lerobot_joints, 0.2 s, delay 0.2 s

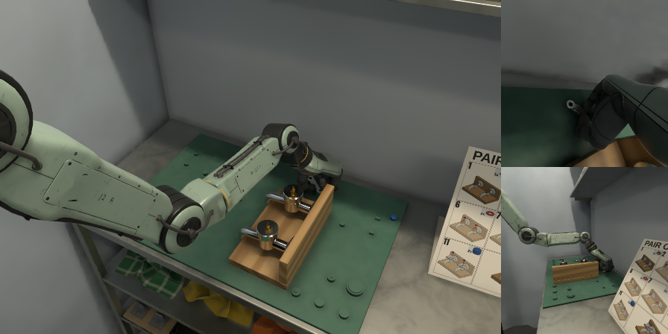R joints -1 26 65 -21 -60 37, 751 -36 10, 0 0 -100, 87 -50 0, 2, tips 22 41 128, 24 71 130, 8 53 82, -13 48 74. Torso joints 755. Base. Camera 7 -443 841, 56 49 -66, 64 -77 -3
{"j1.pos": -1.0, "j2.pos": 26.1, "j3.pos": 64.8, "j4.pos": -21.2, "j5.pos": -59.7, "j6.pos": 36.7, "grip.pos": 2, "thumb_x.pos": 22.4, "thumb_y.pos": 40.8, "thumb_z.pos": 127.8, "index_x.pos": 24.1, "index_y.pos": 71.1, "index_z.pos": 130.3, "middle_x.pos": 8.1, "middle_y.pos": 52.9, "middle_z.pos": 82.3, "ring_x.pos": -13.3, "ring_y.pos": 48.4, "ring_z.pos": 74.1, "t1.pos": 755.0, "forward.pos": 0.0, "left.pos": 0.0, "turn_left.pos": 0.0}

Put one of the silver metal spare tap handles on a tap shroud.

{"j1.pos": -1.0, "j2.pos": 26.0, "j3.pos": 66.9, "j4.pos": -20.8, "j5.pos": -61.5, "j6.pos": 35.9, "grip.pos": 0, "thumb_x.pos": 23.1, "thumb_y.pos": 47.0, "thumb_z.pos": 125.6, "index_x.pos": 25.2, "index_y.pos": 64.1, "index_z.pos": 127.2, "middle_x.pos": 8.1, "middle_y.pos": 52.9, "middle_z.pos": 77.1, "ring_x.pos": -13.3, "ring_y.pos": 49.4, "ring_z.pos": 70.1, "t1.pos": 755.0, "forward.pos": -0.1, "left.pos": 0.0, "turn_left.pos": 0.0}
